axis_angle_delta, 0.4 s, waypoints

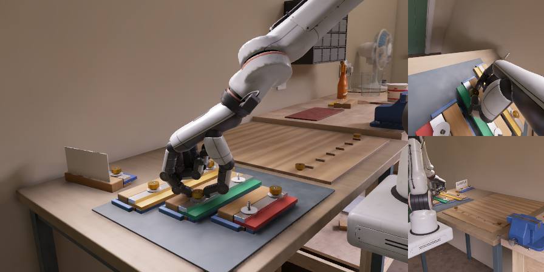R 416 402 34, 0 -1 -100, 87 50 -1, 8, tips 23 45 155, 26 84 156, 9 63 99, -14 58 88, -31 58 79. Camera -38 858 317, 67 -71 -24, -73 -68 -4

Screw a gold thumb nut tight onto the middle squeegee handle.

position: 0.0 0.2 0.1; rotation: 0.98 -0.19 -0.04 0.7; gripper: 1.4; thumb: -0.6 -0.4 -0.1; index: 0.6 0.4 0.0; middle: 0.0 0.0 0.0; ring: 0.0 0.0 -0.1; little: 0.1 0.0 -0.1
